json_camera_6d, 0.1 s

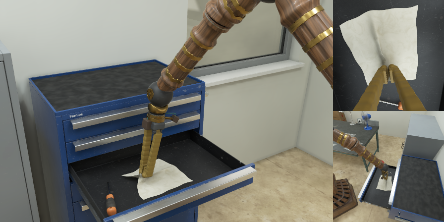R -80 235 1342, -18 93 31, 57 35 -74, 1. Camera 1472, 1 -92 -40
{"arm": {"position": [-0.080, 0.235, 1.342], "rotation": [0.800, -0.044, 0.599, 0.573, 0.353, -0.740], "gripper": 0.001}}

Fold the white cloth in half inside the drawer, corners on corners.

{"arm": {"position": [-0.073, 0.233, 1.348], "rotation": [0.765, 0.118, 0.633, 0.563, 0.355, -0.746], "gripper": 0.005}}
